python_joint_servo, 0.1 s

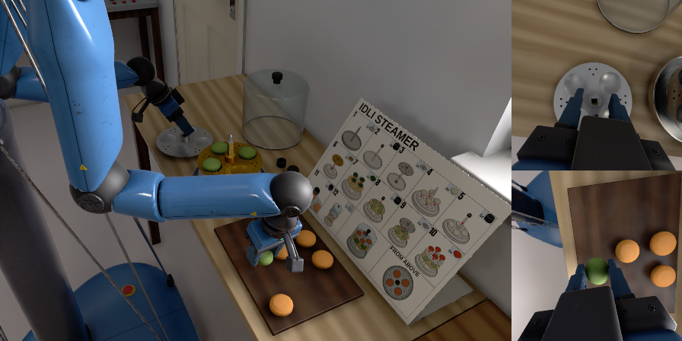R joints 31 -10 109 14 -107 -121, 325 -305 68, -2 27 -96, 100 6 0, 39. L joints 4 -31 119 2 -58 -4, 350 226 62, 50 0 -87, 0 -100 0, 46. Torso joints 731. Base. Camera 16 -785 744, 39 68 -63, 88 -47 5
right.servo_j([0.541, -0.183, 1.907, 0.237, -1.872, -2.116])
right.gripper.move(0.039)
left.servo_j([0.063, -0.545, 2.076, 0.036, -1.012, -0.072])
left.gripper.move(0.046)
torso.move(0.731)
base.move(0.000, 0.000, 0.000)

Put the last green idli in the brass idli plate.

right.servo_j([0.382, -0.206, 1.990, 0.264, -1.888, -1.902])
left.servo_j([0.062, -0.545, 2.076, 0.036, -1.012, -0.071])
